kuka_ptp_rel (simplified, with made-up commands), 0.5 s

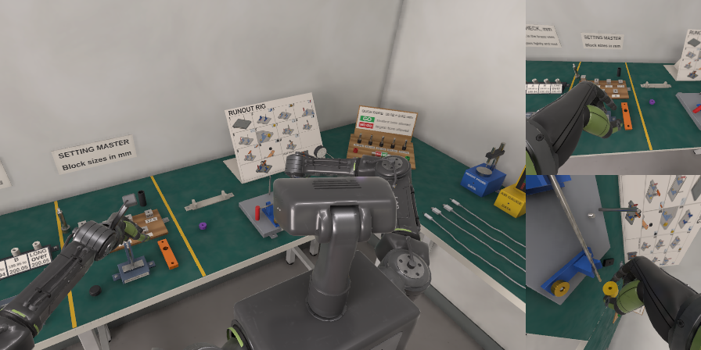R joints 104 43 -115 83 53 -78 27, 595 -400 90, -15 -72 -68, 98 0 -21, 15, tips 15 26 124, 16 66 125, 6 46 63, -10 42 56, -22 42 51. L joints 129 72 -121 119 81 -42 82, 498 220 203, 16 -61 -77, -97 -25 -1, 11, tips 15 -29 124, 15 -65 125, 7 -44 74, -10 -40 66, -21 -39 60. Torso joints 364. Base. Camera -264 292 882, 72 -40 -57, -48 -88 2

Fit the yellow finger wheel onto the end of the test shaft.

R: PTP_REL {A1 -1.84, A2 -0.86, A3 -1.33, A4 -0.48, A5 -0.90, A6 1.40, A7 2.05}
R: GRIP(0.1)
L: PTP_REL {A1 -0.04, A2 -0.01, A3 -0.02, A4 0.03, A5 -0.10, A6 0.04, A7 0.08}
L: GRIP(11.1)
